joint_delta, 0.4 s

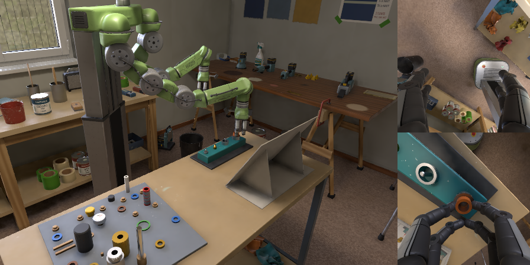R joints -27 46 3 54 134 128 66, 596 64 85, 0 0 -100, -9 100 0, 24, tips 19 -20 147, 18 20 147, -18 8 142, -18 -7 142. L joints 38 -41 93 65 106 164 158, 345 402 167, 0 0 -100, 0 -100 0, 126, tips 18 74 147, 18 -74 147, -18 -74 147, -18 74 147. Torso joints 743. Base. Camera 597 -1323 751, -14 89 -44, 99 17 2

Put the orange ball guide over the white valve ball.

R500500500500500500500503t500498500i500502500m500502500r500498501 B500500500
